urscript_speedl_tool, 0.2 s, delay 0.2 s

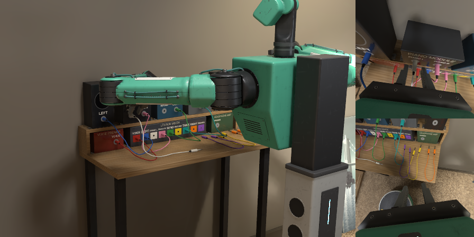R 434 350 2166, -38 88 27, 59 0 81, 37. L -196 454 2120, -36 77 53, 83 1 56, 34. Base. Camera 632, 0 22 97, 100 -1 0

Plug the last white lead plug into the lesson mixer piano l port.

speedl(in_tool([0.000, 0.000, 0.000, 0.00, 0.00, 0.00]), a=5) # right
rq_move(170) # right
speedl(in_tool([-0.151, 0.053, -0.166, -0.59, -0.02, 0.74]), a=5) # left
rq_move(176) # left
set_base([0.000, 0.000, 0.00])
